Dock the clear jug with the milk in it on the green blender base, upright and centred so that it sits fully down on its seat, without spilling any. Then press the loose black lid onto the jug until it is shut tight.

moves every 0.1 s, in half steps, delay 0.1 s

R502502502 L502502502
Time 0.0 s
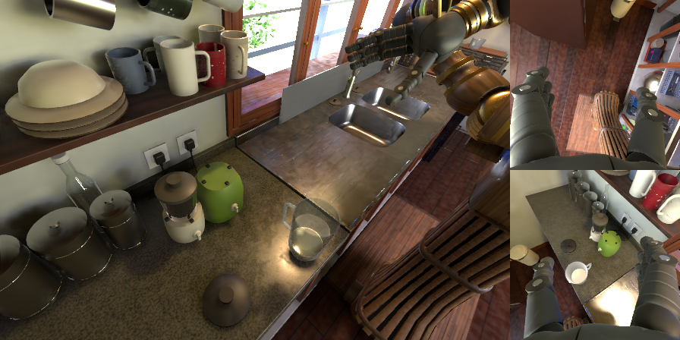C545 R563544365420559491479487597126t500425645i523574647m500574647r477574647e622538450 L697593204475594476420494560126t500576645i523426647m500426647r477426647e797539227

Rt500498499i500503499m500503499r500503499
Rt500490494i500510495m500510495r500510495
Rt500480487i500520489m500520489r500520489
Rt500476482i500524484m500524484r500524484
Rt500480484i500520486m500520486r500520486
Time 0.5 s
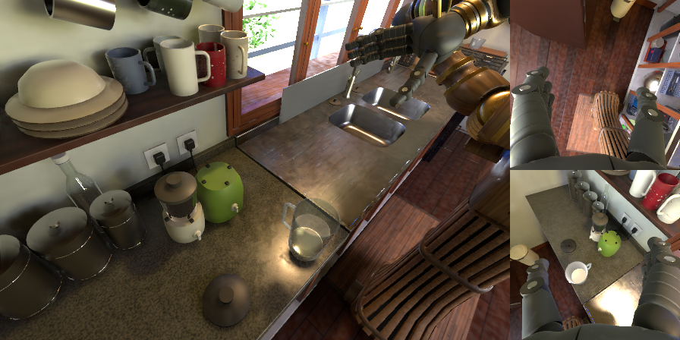C545 R563544365420559491479487597126t500414639i523586641m500586641r477586641e622538450 L697594204475594476420494560126t500576645i523426647m500426647r477426647e797540227

hold
hold
hold
Ri500501499m500501499r500501499
Rt500499499
R498504498
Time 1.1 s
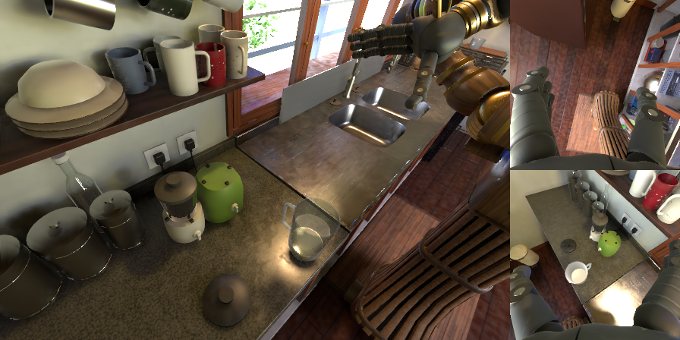C545 R563544365420559491479487597126t500398626i523602629m500602629r477602629e622538450 L697594204475594476420494560126t500576645i523426647m500426647r477426647e797540227

R494512494
R489520491502498498500
R483526487
R479532484500498498500
R476542478500498496500
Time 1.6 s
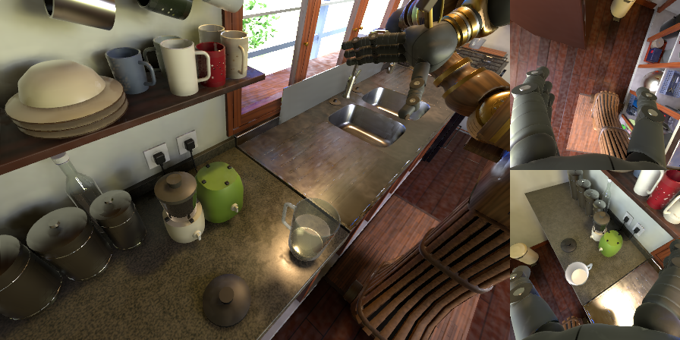C545 R560549362421560491478486597126t500398625i523602629m500602629r477602629e617540449 L697593204475594476420494560126t500576645i523426647m500426647r477426647e797540227

R474550476502498496500
R474556474502498496500
R476562472500498494500
R476568472498498494500
R478576472498500494500
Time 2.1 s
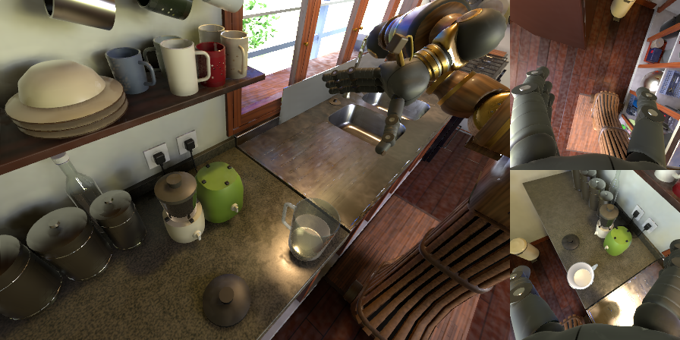C545 R552564354424564489476487596126t500398625i523602629m500602629r477602629e604549443 L697593204475594476420494560126t500576645i523426647m500426647r477426647e797540227

R480582474497502492500e460568473
R486584477497502492500e462576471
R492586477495502492500e470584470
R496586480495504490500e480582474
R501586484495506490500
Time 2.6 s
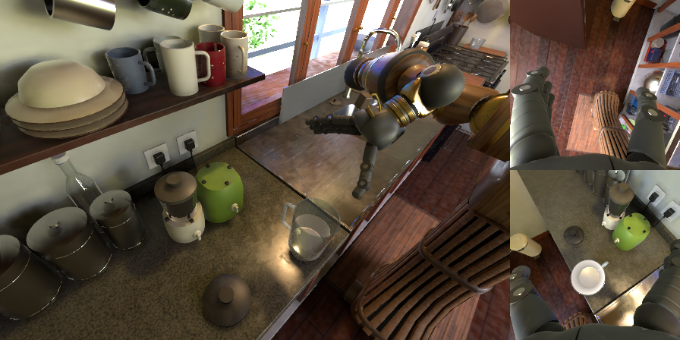C545 R548587347429570488476492597126t500398625i523602629m500602629r477602629e592572435 L697594204475594476420494560126t500576645i523426647m500426647r477426647e797539227

R505584488497506492500
R507582491497506492500
R509576493495508490500
R514568497497508490500 L502500502
R516560499497508492500
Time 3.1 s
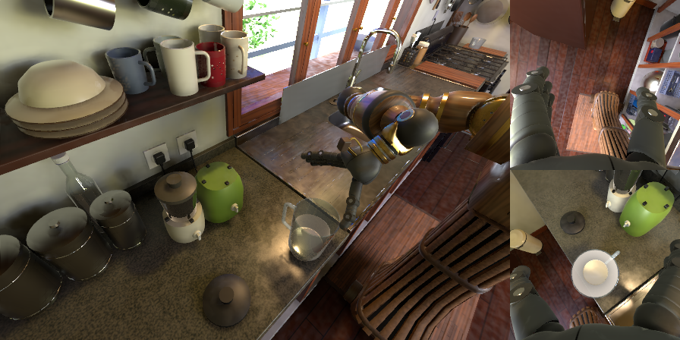C545 R549609343435575490482497598126t500398625i523602629m500602629r477602629e591593430 L696594204475594476420494560126t500576645i523426647m500426647r477426647e797539227

R514552501498508494500
R514544501498506496500
R512534501500504496500
R508524501500504496500
R506514502
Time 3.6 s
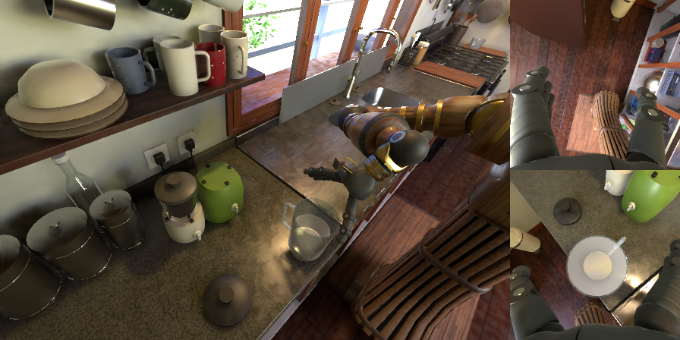C545 R552620343438578492487500599126t500398625i523602629m500602629r477602629e595608427 L696593204475594476420494560126t500576645i523426647m500426647r477426647e797539227

hold
hold
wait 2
R502502502
R502502504
hold
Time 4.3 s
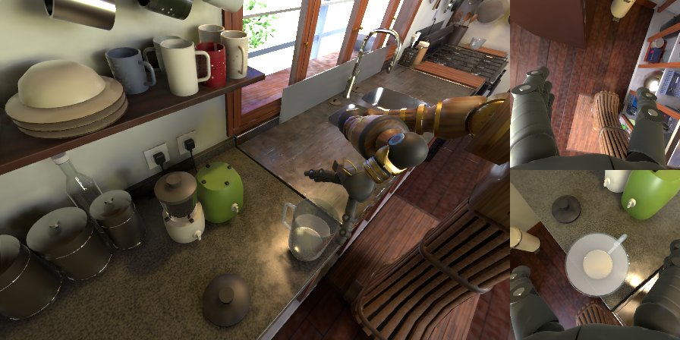C545 R552622343439579493488500599126t500398625i523602629m500602629r477602629e595610426 L696593204475594476420494560126t500576645i523426647m500426647r477426647e797539227

hold
R504500502
hold
R502504502t500504504i500495503m500495503r500495503
R502518502t500505505i500494504m500494504r500494504
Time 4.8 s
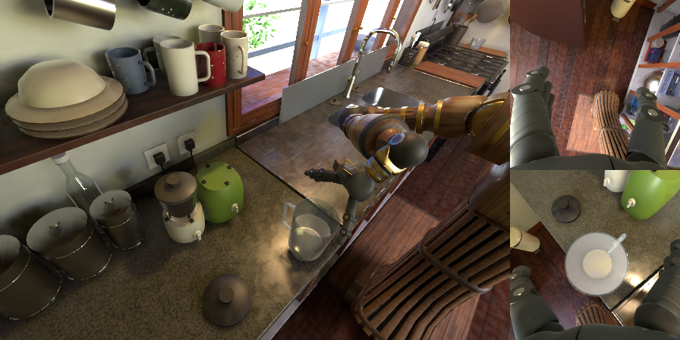C545 R553622344439579493488500599126t500398625i523602629m500602629r477602629e595608427 L696593204475594476420494560126t500576645i523426647m500426647r477426647e797539227

R502536502t500505505i500494504m500494504r500494504
R504554502t500506505i500494503m500494503r500494503
R506562502t500506505i500495503m500495503r500495503
R506554502t500507505i500495503m500495503r500495503
R504540502t500506505i500495504m500495504r500495504
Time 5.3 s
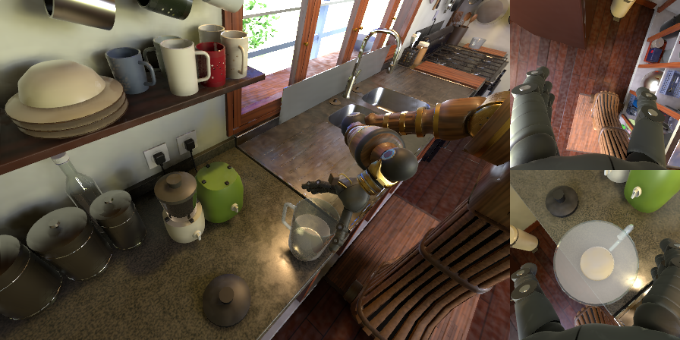C545 R553635343439579493488500599126t500405632i523593634m500593634r477593634e601616428 L696593204475594476420494560126t500576645i523426647m500426647r477426647e797539227

R502522502t500505504
R502508502t500505503i500494504m500494504r500494504
Rt500506504i500493504m500493504r500493504
R502500502i500494504m500494504r500494504
Ri500495503m500495503r500495503
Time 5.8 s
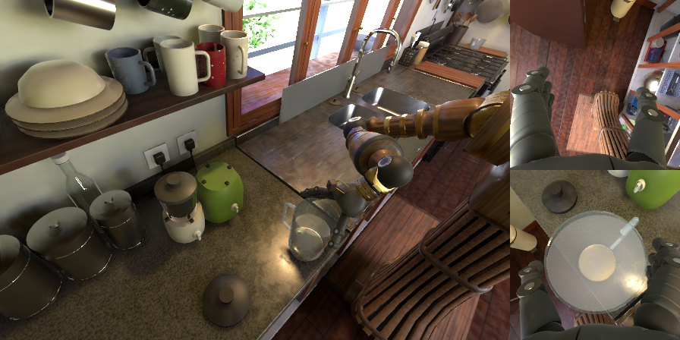C545 R553638344439579493488500599126t500412637i523585640m500585640r477585640e604620428 L697593204475594476420494560126t500576645i523426647m500426647r477426647e797539227

Rt500503503i500496503m500496503r500496503
Rt500504503i500496503m500496503r500496503
Rt500505503i500496503m500496503r500496503
Rt500508504i500495503m500495503r500495503
Ri500493503m500493503r500493503
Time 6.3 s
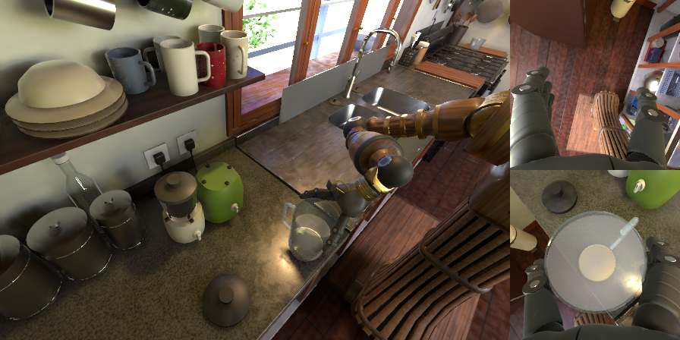C545 R553638344439579493488500599126t500417641i523580644m500580643r477580644e604620428 L697593204475594476420494560126t500576645i523426647m500426647r477426647e797539227

Rt500499499i500493502m500499500r500493502
Rt500498499
Ri500495501r500495501
Ri500494500r500494500
Ri500497500
Ri500501500r500496500
Rr500495500
Rr500495500
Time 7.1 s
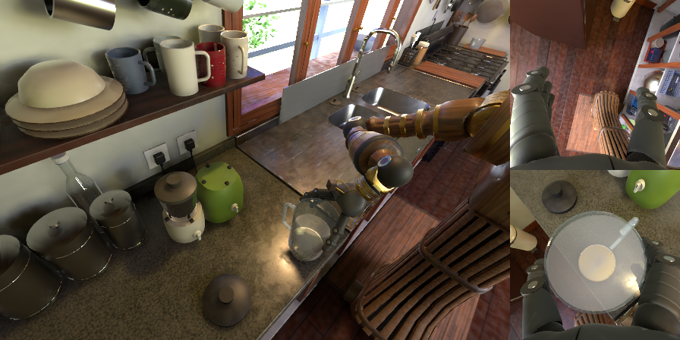C545 R553638344439579493488500599126t500418641i523571646m500579644r477566647e604620428 L696593204475594476420494560126t500576645i523426647m500426647r477426647e797539227

Rt500506503i500498501r500499500
Rt500517507i500492502m500494502r500494501
Rt500530510i500485504m500487505r500487503
Rt500537509i500479504m500482506r500479503
Ri500479504r500478503
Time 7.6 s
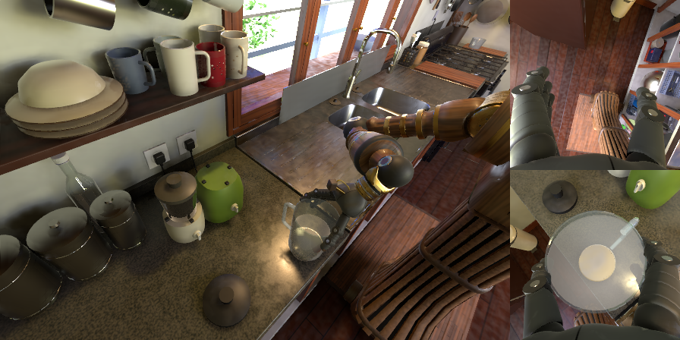C545 R554638343439579493488500599126t500426645i523569647m500575645r477565646e604620428 L697593204475594476420494560126t500576645i523426647m500426647r477426647e797539227

Ri500478504m500484505r500476503
hold
Rt500528506
hold
hold
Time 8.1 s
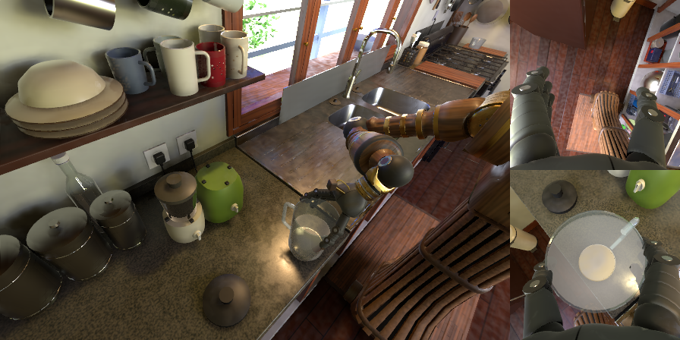C545 R554638344439579493488500599126t500429645i523569647m500574645r477565647e604620428 L697593204475594476420494560126t500576645i523426647m500426647r477426647e797539227

hold
R500486502
R498466502t500527506i500477504m500486505r500476503
R492440503498502502500
R486420505500504502500
R471412512500506500500
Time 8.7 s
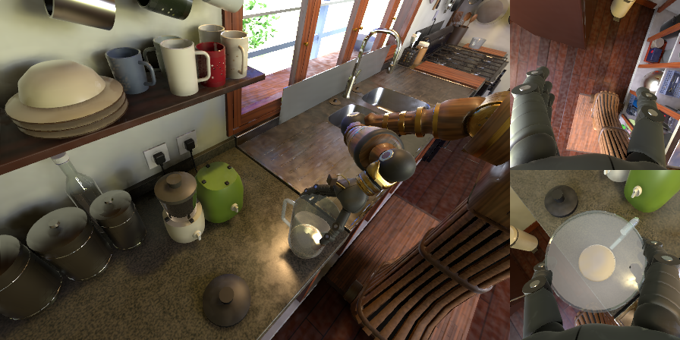C545 R552632344439579493489500599126t500429645i523569647m500574645r477564647e600614428 L696593204475594476420494560126t500576645i523426647m500426647r477426647e797539227

R451414518500510500500
R434424525500512502500
R424436530500512502500
R420440534500512502500t500526507r500476503
R420442534500512502500
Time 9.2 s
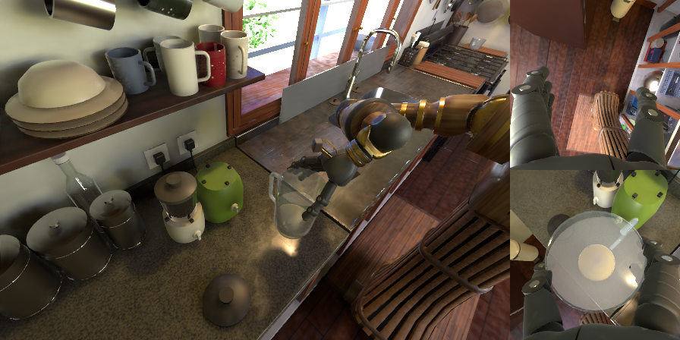C545 R537611349439579499498500600126t500429645i523568647m500574645r477564647e590601426 L696593204475594476420494560126t500576645i523426647m500426647r477426647e797539227

R420444534500512502500
R422446534500512502500
R423450542500512502500
R422458550500512502500
R423470560500512504500t500527507
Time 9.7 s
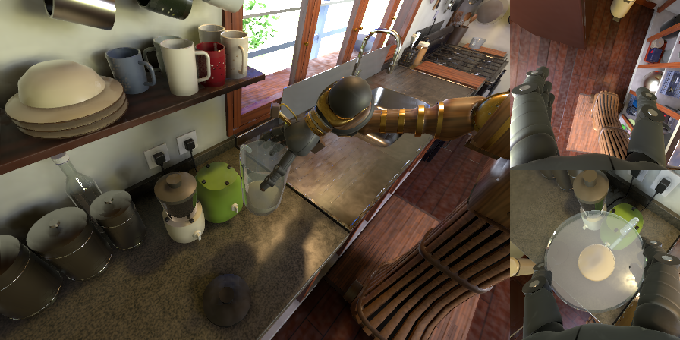C545 R514597359440580505509500600126t500427645i523568647m500573646r477564647e584603414 L696593204475594476420494560126t500576645i523426647m500426647r477426647e797539227

R425480566500512504500
R430490574502512504500
R434496573502512502500
R441498567500510502500t500526507i500477505r500476503
R452498556500508504500
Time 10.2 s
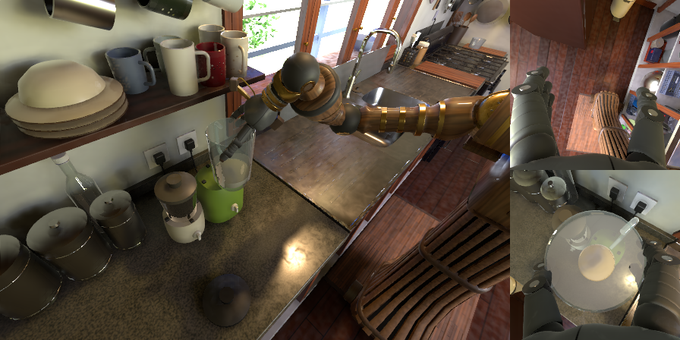C545 R492593377441580512520500598126t500427645i523568647m500573646r477564647e581599412 L696593204475594476420494560126t500576645i523426647m500426647r477426647e797539227

R467502541502506504500
R478506526
R487508517500502502500
R493506511
R498502506
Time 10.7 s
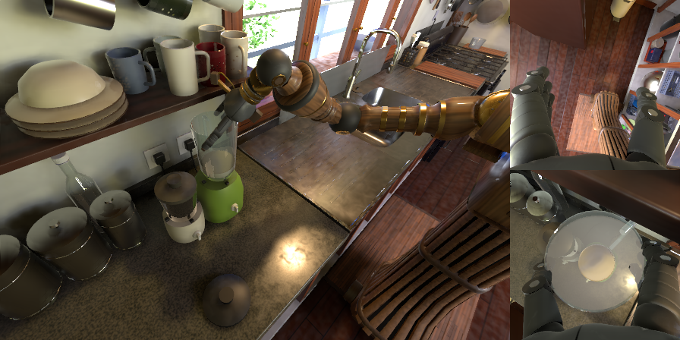C545 R482596388441579515524500597126t500427645i523568647m500573646r477564647e580597411 L696593204475594476420494560126t500576645i523426647m500426647r477426647e797539227

R504498502t500525506i500476504
R508496499502500502500
hold
R506494500
hold
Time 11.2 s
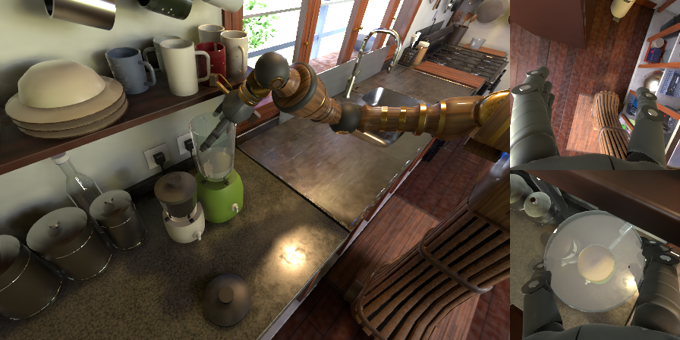C545 R481597388441579516525500597126t500427645i523567647m500572646r477563648e581597411 L696593204475594476420494560126t500576645i523426647m500426647r477426647e797539227

R506496502
R508498501
R508502501
R506504500
R506506500
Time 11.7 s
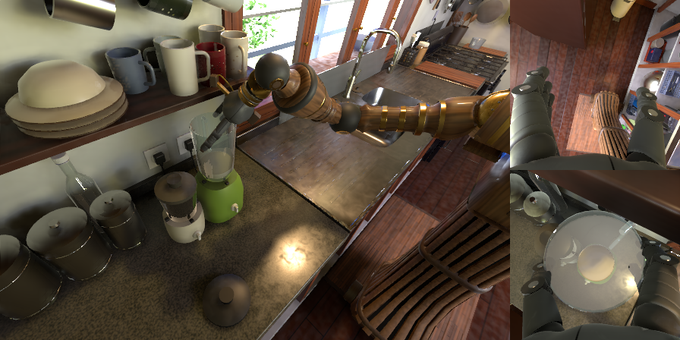C545 R481598388441579516525500597126t500427644i523567648m500572646r477563648e581598412 L696593204475594476420494560126t500576645i523426647m500426647r477426647e797539227

R506506500
R506506502
R506506500
R506506500t500523507i500476504m500488504r500476502
R506506500
